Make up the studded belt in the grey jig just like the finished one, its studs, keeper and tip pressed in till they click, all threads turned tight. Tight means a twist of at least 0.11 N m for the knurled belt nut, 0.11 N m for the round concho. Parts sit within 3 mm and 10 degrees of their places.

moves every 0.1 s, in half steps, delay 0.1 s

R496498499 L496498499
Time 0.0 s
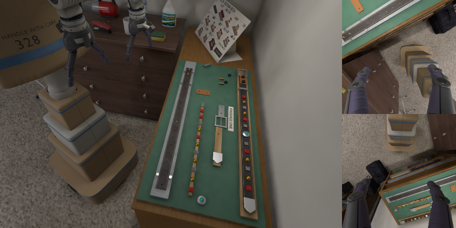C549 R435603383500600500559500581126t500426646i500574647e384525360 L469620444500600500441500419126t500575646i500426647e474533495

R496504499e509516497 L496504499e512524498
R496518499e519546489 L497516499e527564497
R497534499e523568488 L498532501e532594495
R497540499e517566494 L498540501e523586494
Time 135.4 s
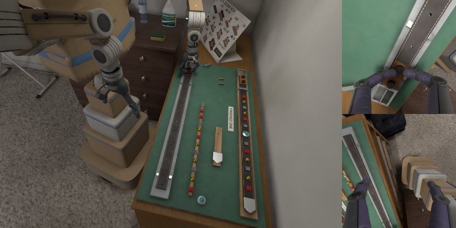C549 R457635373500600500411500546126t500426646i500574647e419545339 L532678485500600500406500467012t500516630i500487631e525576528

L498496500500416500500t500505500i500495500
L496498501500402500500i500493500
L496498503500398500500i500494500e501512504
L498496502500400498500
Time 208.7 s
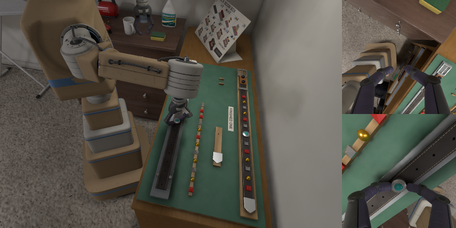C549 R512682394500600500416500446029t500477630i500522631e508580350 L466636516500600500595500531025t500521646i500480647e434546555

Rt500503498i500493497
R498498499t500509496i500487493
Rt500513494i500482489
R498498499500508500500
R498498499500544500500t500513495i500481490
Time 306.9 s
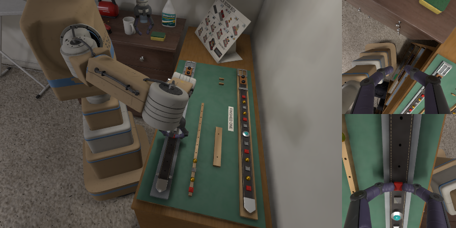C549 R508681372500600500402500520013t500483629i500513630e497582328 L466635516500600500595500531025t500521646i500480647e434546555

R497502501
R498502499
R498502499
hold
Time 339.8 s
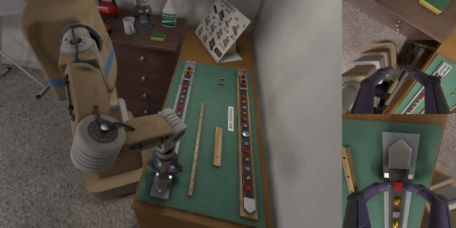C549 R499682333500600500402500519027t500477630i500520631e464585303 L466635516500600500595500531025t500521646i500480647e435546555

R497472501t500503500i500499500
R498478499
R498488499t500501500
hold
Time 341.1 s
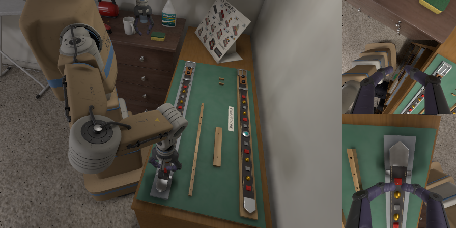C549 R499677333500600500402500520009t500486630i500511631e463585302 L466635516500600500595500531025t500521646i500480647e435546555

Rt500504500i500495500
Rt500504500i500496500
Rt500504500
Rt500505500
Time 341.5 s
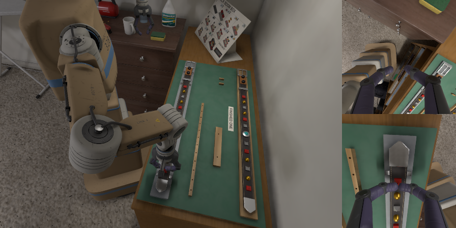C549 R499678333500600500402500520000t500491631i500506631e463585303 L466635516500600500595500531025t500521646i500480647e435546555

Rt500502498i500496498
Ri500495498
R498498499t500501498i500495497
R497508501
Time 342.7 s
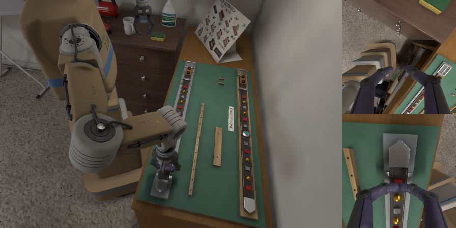C549 R499679333500600500402500520000t500493629i500505630e464585303 L466636516500600500595500531025t500521646i500480647e435546555

R503486537t500504498i500494497
R506496548i500493496
R507504544t500505497
R504510527i500492495
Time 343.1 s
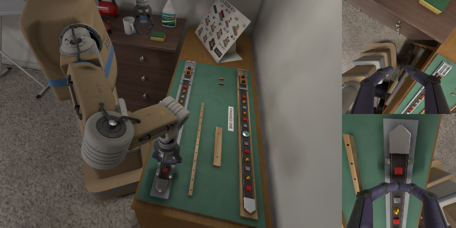C549 R501678341500600500402500520000t500492630i500504631e469584305 L466635516500600500595500531025t500521646i500480647e435546555

R499516508t500506496i500491494
R497520501i500490494
R496524499t500506497
R496522499t500507498i500488495
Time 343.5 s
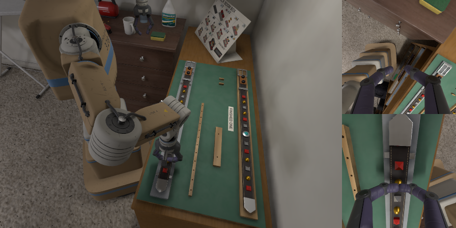C549 R501680343500600500402500520000t500493627i500505628e472584307 L466635516500600500595500531025t500521646i500480647e435546555

R496516499
R496498499t500508499i500487496
R497480503i500486495
R500478519t500509497i500486493
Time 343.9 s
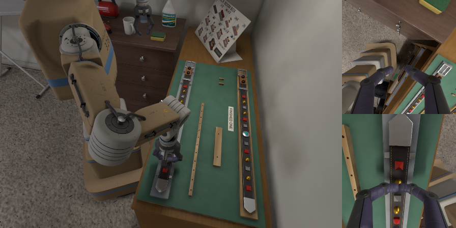C549 R501679343500600500402500520000t500493629i500505630e472584307 L467636516500600500595500531025t500521646i500480647e435546555

R505486537t500509494i500485490e536490518
R506498546i500484489e548490526
R507504542t500510493e543496529
R502510526i500483488e529500520
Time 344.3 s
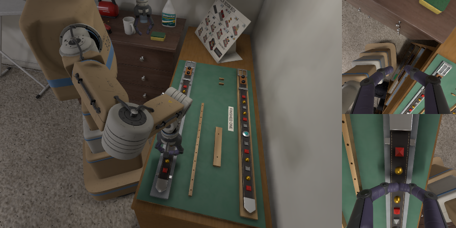C549 R503678351500600500402500520000t500493630i500504631e478583310 L466636516500600500595500531025t500521646i500480647e434546555

R498516508t500511492i500482487
R498520499
R498524499t500512493i500481487
R497524501
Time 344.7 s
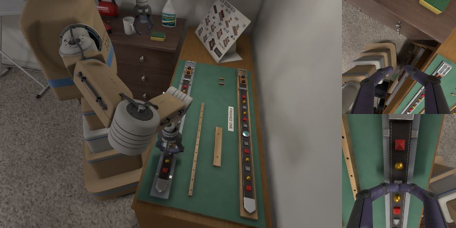C549 R503680353500600500402500520000t500493628i500505629e481583312 L466635516500600500595500531025t500521646i500480647e434546555

R497518501i500479488
R497498501t500512496
R497480503t500512495
R502478520t500501503i500500502
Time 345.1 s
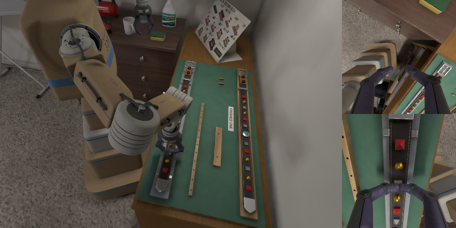C549 R503679353500600500402500520000t500494628i500504629e481583312 L467636516500600500595500531025t500521646i500480647e435546555

R505484537t500505497i500490494
R504496545t500514490i500478482
R505504542t500521482i500468469
R504512527
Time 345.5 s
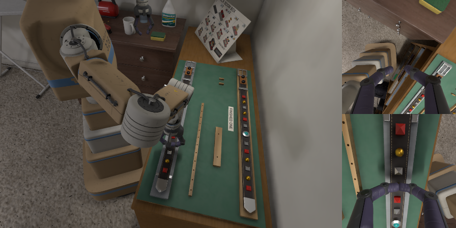C549 R505678360500600500402500520000t500494630i500505631e487582316 L466635516500600500595500531025t500521646i500480647e434546555

R499518508i500469471
R498518499
R496524499
R498524499t500518486i500471475
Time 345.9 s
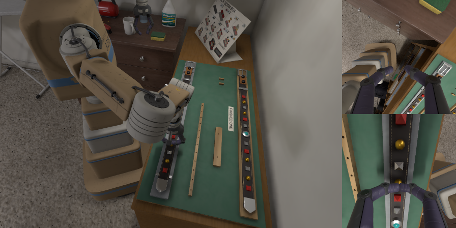C549 R505679362500600500402500520000t500494628i500504629e490583319 L466635516500600500595500531025t500521646i500480647e434546555

R498520499t500517489i500473479
R498500499t500515492i500475484
R497482503t500512494i500478487
R500480519t500513492i500478485
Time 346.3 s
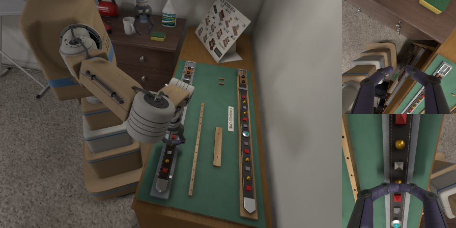C549 R506679363500600500402500520000t500494629i500504630e490583319 L467636516500600500595500531025t500521646i500480647e435546555

R503486537t500514490i500478482e530488531
R506496546i500477482
R507504542i500477481
R504512527t500515489i500476481
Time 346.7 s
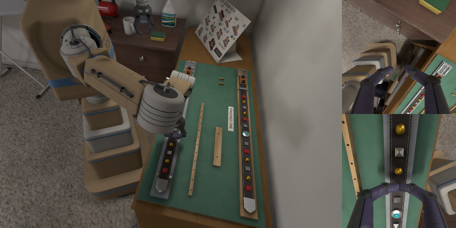C549 R507678370500600500402500520000t500494629i500504630e494581325 L466635516500600500595500531025t500521646i500480647e434546555

R499516508i500476480
R496518499t500516488i500475479
R497524497
R498524499i500474480
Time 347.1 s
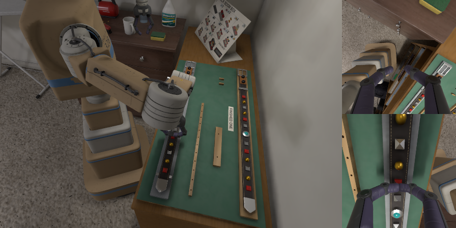C549 R507680372500600500402500520000t500494627i500504628e497582328 L466635516500600500595500531025t500521646i500480647e434546555

R496518499
R496498499t500517490
R496480499i500472480
R498480499t500518488i500472477
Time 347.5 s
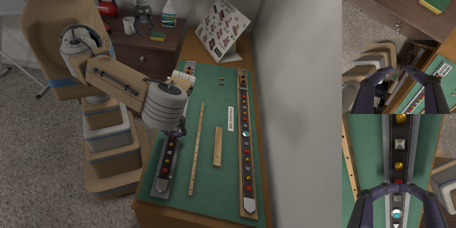C549 R508679372500600500402500520000t500494628i500504629e497583328 L467636516500600500595500531025t500521646i500480647e435546555

Rt500518486i500471475
R496494501t500519485i500471474
Ri500471473
R499496504t500519484i500470472
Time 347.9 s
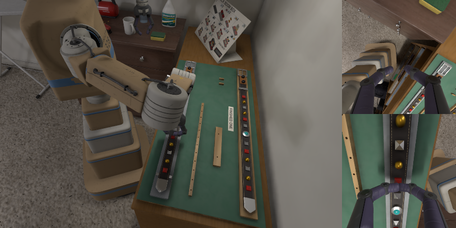C549 R507677372500600500402500520000t500494629i500504630e496582327 L466635516500600500595500531025t500521646i500480647e434546555

R502496520i500470471
R505496535t500518485i500471473
R507500544t500514488i500476479
R507506542t500511491i500481484
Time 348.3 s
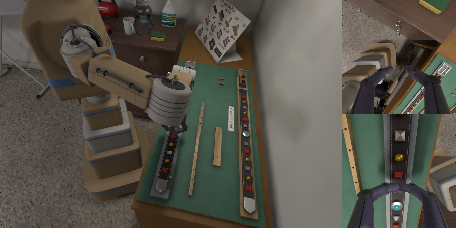C549 R509677377500600500402500520000t500494629i500504630e499581331 L466635516500600500595500531025t500521646i500480647e434546555

R502512526t500507494i500486489
R499518510t500503497i500492494
R497520501t500498499i500499498e505506510
R498522499t500501500i500495498
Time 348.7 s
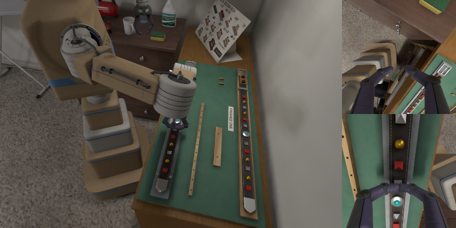C549 R509680382500600500402500520000t500493626i500504628e503583337 L466635516500600500595500531025t500521646i500480647e434546555

R499520497t500510495i500483489
R498514499t500517490i500474480
R498494499t500519490i500472479
R498476499i500471479
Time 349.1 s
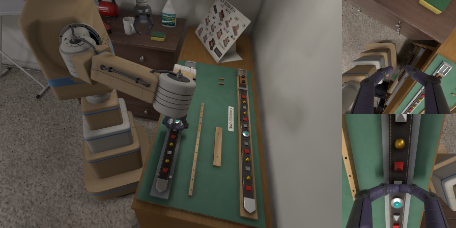C549 R510680382500600500402500520000t500493625i500505626e503583337 L466636516500600500595500531025t500521646i500480647e435546555

R497474503t500519487i500471475
R497480510t500519485i500470473
R501490530
R509494551i500470472
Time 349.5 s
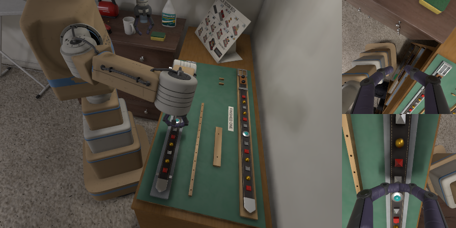C549 R510677383500600500402500520000t500494628i500504629e503581337 L466635516500600500595500531025t500521646i500480647e434546555

R513496569t500520484
R514498580
R513498576t500518485i500472474
R510498560t500514489i500476480
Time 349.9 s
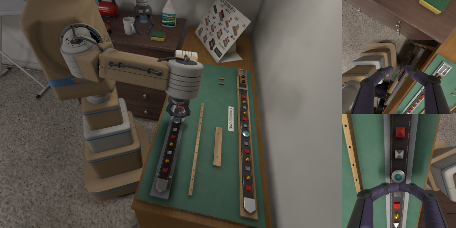C549 R513676400500600500402500520000t500494628i500504629e508581351 L466636516500600500595500531025t500521646i500480647e434546555

R505504537t500510492i500481485
R501510517t500506494i500487489
R501516504t500502497i500493494
R500518500t500498500i500499499
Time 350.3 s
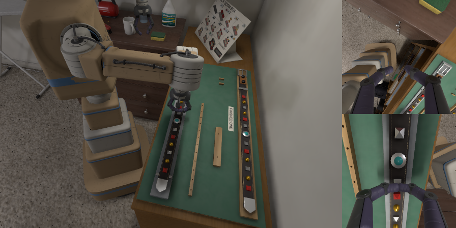C549 R514678407500600500402500520000t500493628i500504629e510582360 L466635516500600500595500531025t500521646i500480647e434546555

R499520497t500497501i500502500
R497522497t500502500i500496498
R499520497t500510496i500483490
R499512497t500517491i500474481
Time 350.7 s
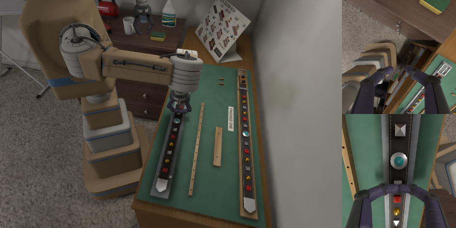C549 R515681407500600500402500520000t500492624i500505625e510584361 L466635516500600500595500531025t500521646i500480647e434546555

R499494497t500518490i500472479e500490500
R497476501t500517491i500472480
R501476517t500518488i500472477
R504484535t500519486i500471474
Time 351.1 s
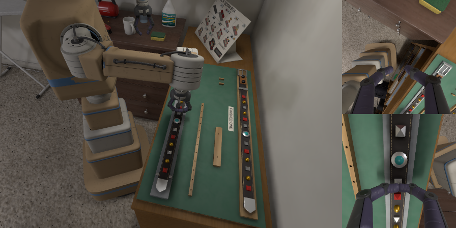C549 R515678407500600500402500520000t500494627i500504629e510582361 L467636516500600500595500531025t500521646i500480647e435546555

R505496544t500519485i500471473
R505506542t500519485
R505512525
R500516506t500520485i500470473
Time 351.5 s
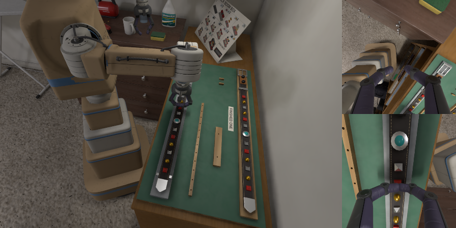C549 R516678416500600500402500520000t500494628i500504629e511583369 L466636516500600500595500531025t500521646i500480647e434546555

R499520497t500518486i500472475
R497524497t500518485i500471473
R497524497t500519486i500470474
R497518497
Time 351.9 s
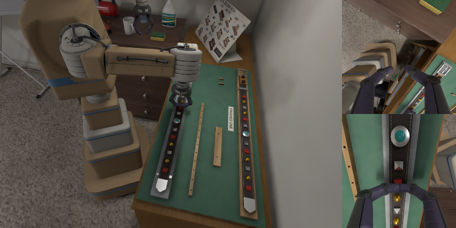C549 R517680417500600500402500520000t500494626i500505628e511584370 L466635516500600500595500531025t500521646i500480647e434546555

R497500497
R498482499
R501478517i500470473
R504484535t500520484i500469472
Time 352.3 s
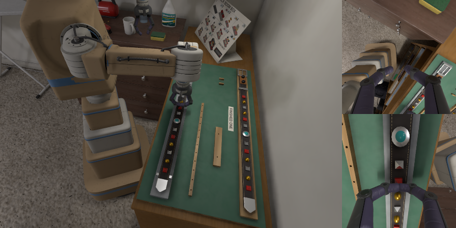C549 R517678417500600500402500520000t500494628i500504629e511583370 L467636516500600500595500531025t500521646i500480647e435546555

R505496542
R505504542
R503512524
R500518506
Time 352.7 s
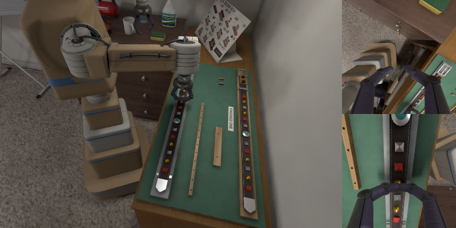C549 R518678426500600500402500520000t500494629i500504630e511583379 L466636516500600500595500531025t500521646i500480647e434546555

R499520497
R497526497
R499524497
R499520497t500519485i500469473
